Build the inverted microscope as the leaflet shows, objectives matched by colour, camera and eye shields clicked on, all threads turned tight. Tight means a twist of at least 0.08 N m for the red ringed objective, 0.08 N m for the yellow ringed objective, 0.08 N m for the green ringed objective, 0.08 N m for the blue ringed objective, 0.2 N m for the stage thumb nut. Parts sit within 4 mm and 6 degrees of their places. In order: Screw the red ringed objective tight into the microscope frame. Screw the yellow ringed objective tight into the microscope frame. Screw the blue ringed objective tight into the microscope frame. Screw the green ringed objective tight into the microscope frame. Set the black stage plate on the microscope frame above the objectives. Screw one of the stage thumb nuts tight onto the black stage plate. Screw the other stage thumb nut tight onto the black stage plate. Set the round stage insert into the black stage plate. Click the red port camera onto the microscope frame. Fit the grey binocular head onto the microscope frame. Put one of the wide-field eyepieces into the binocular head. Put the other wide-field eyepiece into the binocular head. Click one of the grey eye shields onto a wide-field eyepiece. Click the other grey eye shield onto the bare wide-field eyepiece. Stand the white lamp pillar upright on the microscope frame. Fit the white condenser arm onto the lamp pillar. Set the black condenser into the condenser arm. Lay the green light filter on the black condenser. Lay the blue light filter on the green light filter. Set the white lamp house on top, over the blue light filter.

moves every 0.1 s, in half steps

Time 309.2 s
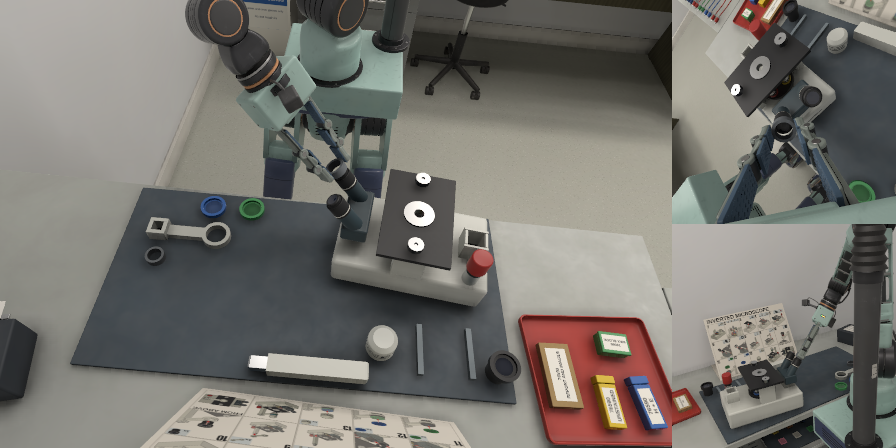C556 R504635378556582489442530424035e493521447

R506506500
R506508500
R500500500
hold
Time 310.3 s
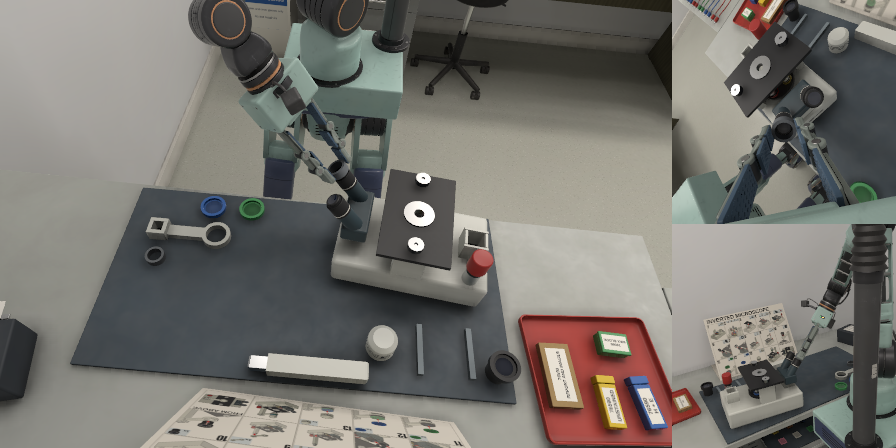C556 R504635378556582489442530424035e493521446

R504506500
hold
R502504500
R504504498
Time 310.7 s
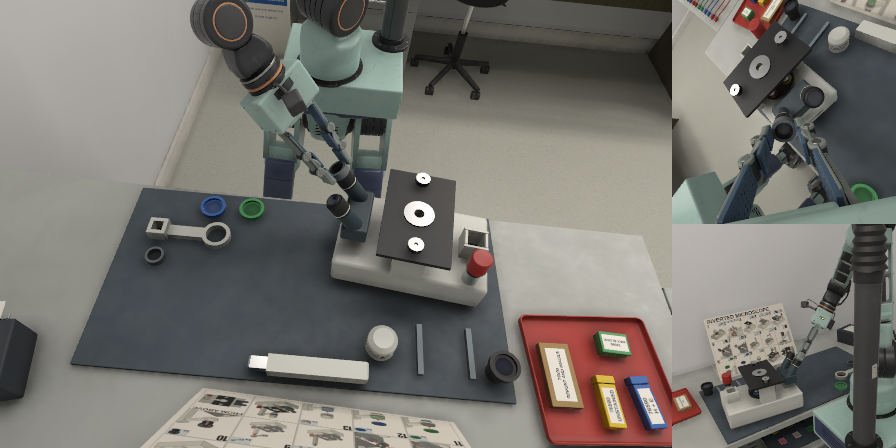C556 R505636378556582489442529424035e492521446

hold
hold
R504506500
R506510500
R508514499
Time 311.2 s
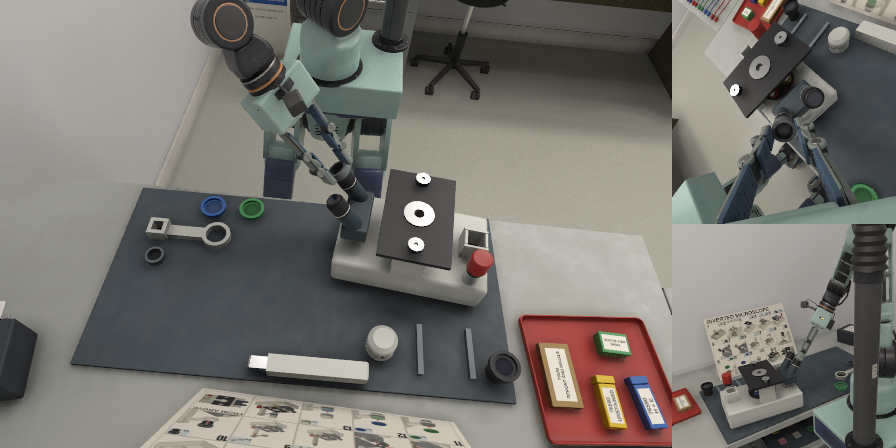C556 R505636378556582489442529424035e492521446

R510516497
R512518497
R512520497
hold
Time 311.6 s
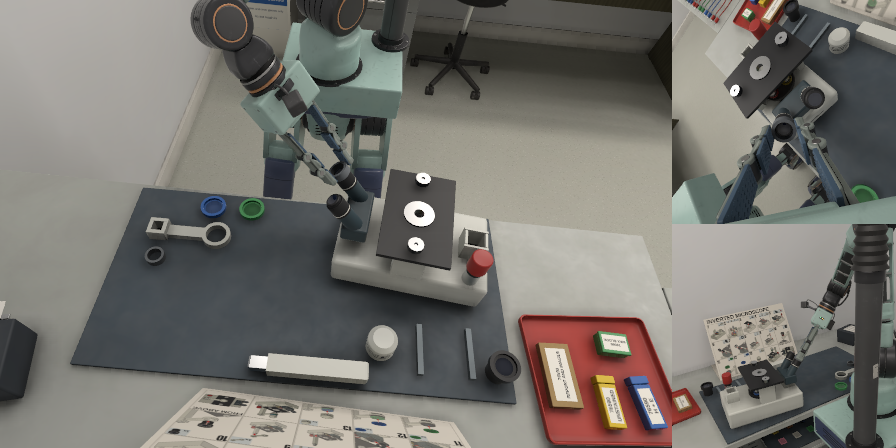C556 R505636378557582489442529424035e492521446

R514522497
hold
hold
hold
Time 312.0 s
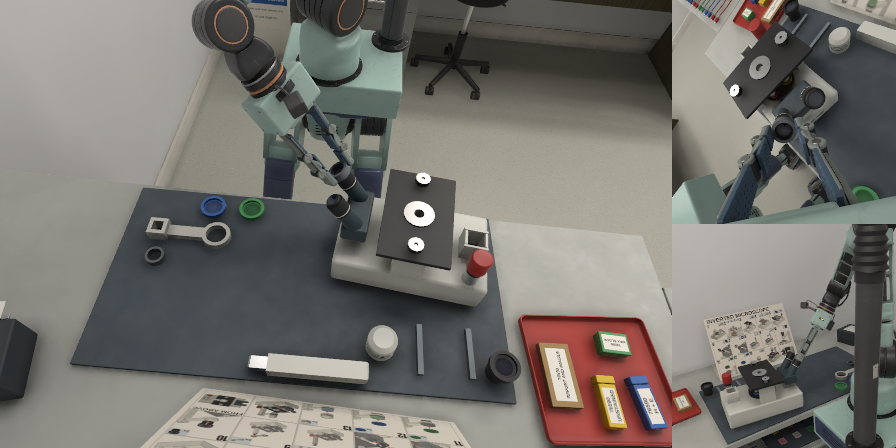C556 R505637377557582489443529424035e492521445

hold
R500500498
R500500500500500500513
R500500502500500500500
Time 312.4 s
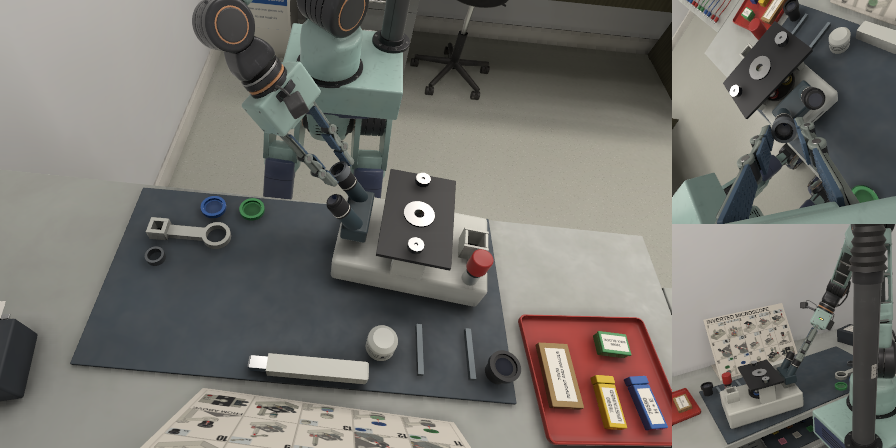C556 R505636377557582489443529424035e492521446

hold
hold
hold
hold
R484482501
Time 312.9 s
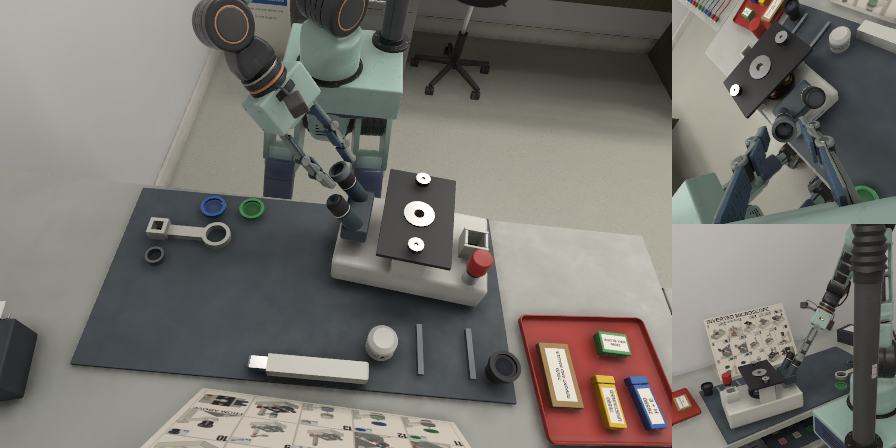C556 R505636378557582489443530424048e492521446

R464466503502502502500
R433474495505504508500
R407494485507506511500
R390512474509510515500
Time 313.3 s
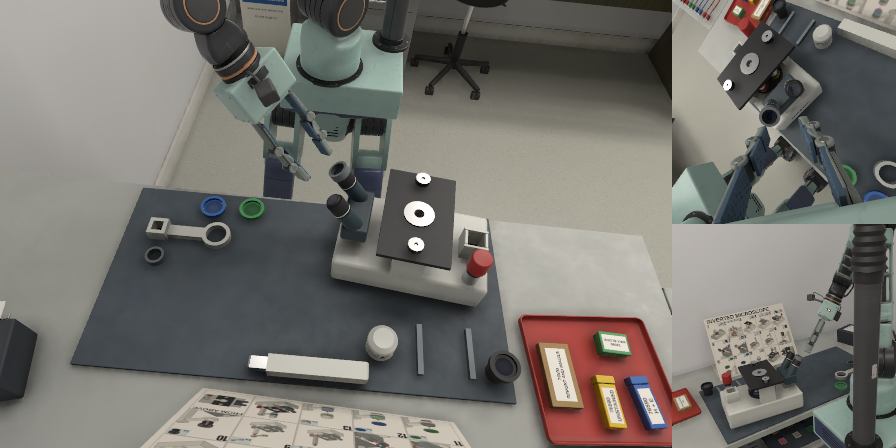C556 R495631377553584490440529426048e491521446

R383524471512514521500
R383534469512514525500
R383538469512516527500
R387540469510518527500
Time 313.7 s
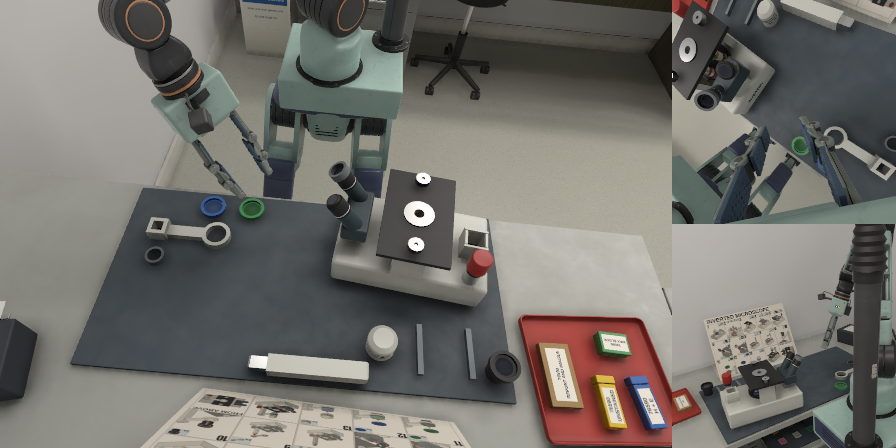C556 R469637371539592493429525434048e480525437

R389544468510518529504
R391546468510516527500
R389550466508518527500
R391556466506516528500
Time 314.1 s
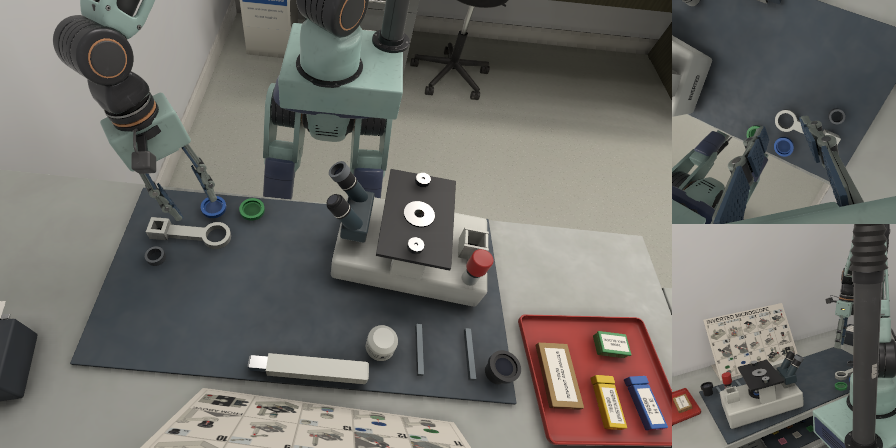C556 R441648363517599498416513448052e472532426

R399558470506514526500
R414562475504512520500
R430564477501510516500
R459556487
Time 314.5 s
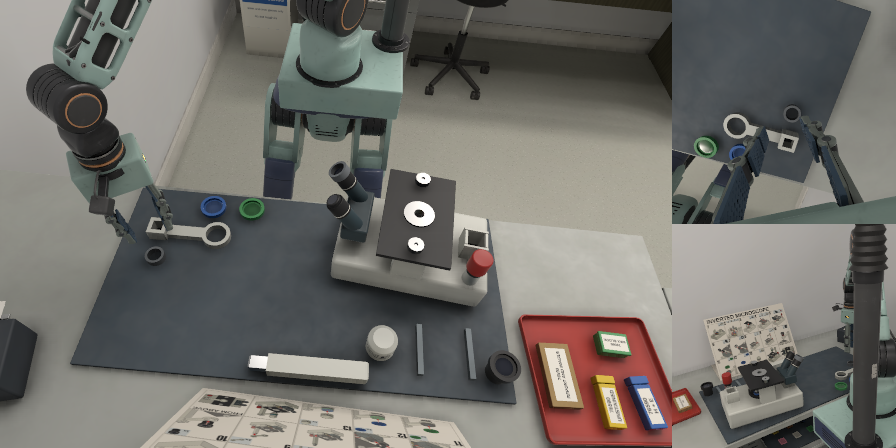C556 R422661358503600501410503456052e465541415

R487544493498502506500
R498524500
R502508500
hold
